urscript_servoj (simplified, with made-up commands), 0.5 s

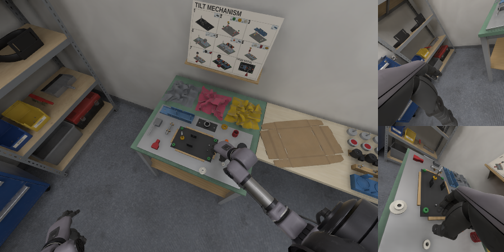R joints -22 13 109 9 -49 6, 365 -334 837, 3 0 -100, 100 0 3, 30, tips 15 24 125, 22 69 125, 5 69 125, -11 40 66, -27 38 60. L joints -5 14 106 11 -63 4, 456 339 889, 0 0 -100, -100 0 0, 96, tips 15 12 123, 26 -105 124, 5 -106 125, -16 -106 122, -40 -102 103. Torso joints 571. Base. Head -36 60. Camera 214 -39 1668, 41 -29 -87, -58 -81 0
right: servoj([-0.3802, 0.2346, 1.9065, 0.1510, -0.8495, 0.1031])
right: rq_move(176)
right: set_thumb([0.015, 0.024, 0.125])
right: set_index([0.022, 0.069, 0.125])
right: set_middle([0.005, 0.069, 0.125])
right: set_ring([-0.011, 0.040, 0.066])
right: set_little([-0.027, 0.038, 0.060])
left: servoj([-0.0943, 0.2388, 1.8428, 0.1996, -1.0969, 0.0714])
left: rq_move(0)
left: set_thumb([0.015, 0.012, 0.123])
left: set_index([0.026, -0.105, 0.124])
left: set_middle([0.005, -0.106, 0.125])
left: set_ring([-0.016, -0.106, 0.122])
left: set_little([-0.040, -0.102, 0.103])
set_torso([0.571])
set_base([0.000, 0.000, 0.0000])
set_head([-0.6200, 1.0488])

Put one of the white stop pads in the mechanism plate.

right: servoj([-0.5105, 0.3015, 1.9065, 0.1703, -0.7188, 0.1504])
left: servoj([-0.0946, 0.2377, 1.8429, 0.1970, -1.0961, 0.0711])
set_head([-0.6184, 1.0490])
